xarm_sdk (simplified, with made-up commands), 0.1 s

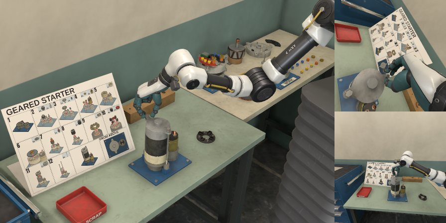R 551 -402 207, -1 -1 -100, 85 -53 0, 15, tips 15 32 124, 23 62 125, 6 62 125, -10 40 65, -22 39 59. Base. Camera 1197 760 1107, -44 -71 -56, -86 50 5
arm.set_servo_cartesian([550.6, -402.0, 207.3, -179.8, 0.5, 57.9])
arm.set_gripper_position(136)
arm.move_thumb(15.3, 31.6, 124.0)
arm.move_index(23.4, 61.7, 125.4)
arm.move_middle(5.8, 62.2, 124.8)
arm.move_ring(-9.7, 40.4, 65.0)
arm.move_little(-21.6, 39.4, 58.9)
base.move(0.0, 0.0, 0.0)

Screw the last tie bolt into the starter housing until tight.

arm.set_servo_cartesian([551.1, -402.4, 207.4, -179.8, 0.5, 86.4])
arm.set_gripper_position(138)
arm.move_thumb(15.1, 31.0, 124.2)
arm.move_index(23.4, 61.6, 125.5)
arm.move_middle(5.8, 62.3, 124.7)
arm.move_ring(-9.8, 40.4, 65.1)
arm.move_little(-21.5, 39.4, 59.9)
base.move(-0.1, 0.0, 0.0)
